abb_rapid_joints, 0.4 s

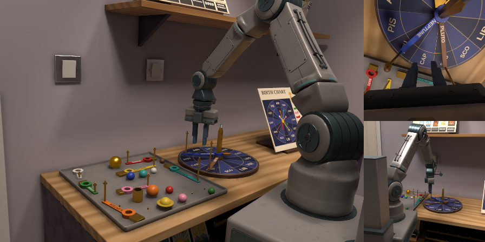R joints 29 32 15 106 -12 43 -115, 531 -148 105, 0 -1 -100, -95 -30 0, 26. Torso joints 507. Base. Camera -127 722 423, 64 -74 -22, -75 -66 6
MoveAbsJ [28.9,32.2,15.0,106.3,-12.2,42.9,-114.8], vmax, fine, tool0;
g_MoveTo 26.4;
Set_torso [507.0];
Set_base [0.0,0.0,0.0];

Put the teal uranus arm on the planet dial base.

MoveAbsJ [31.4,32.9,27.8,111.4,-22.6,41.2,-147.1], vmax, fine, tool0;
Set_base [0.1,0.0,0.0];
